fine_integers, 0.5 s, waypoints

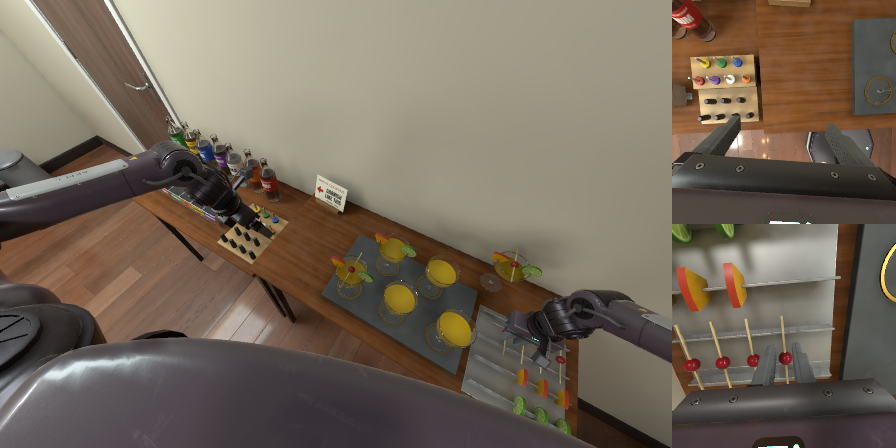R 377 -438 59, 0 0 -100, 27 96 0, 20. L 473 342 243, 27 -13 -96, -43 -90 0, 110. Base. Camera 126 17 818, 56 14 -81, 23 -97 0
37706,-43805,5869,-4280,-31082,-27,2006,47309,34210,24277,29679,-6632,4483,11000,0,0,0

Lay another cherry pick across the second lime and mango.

37686,-43837,3572,-4338,-31098,-62,1170,47312,34176,24286,29663,-6626,4482,11000,8,17,5
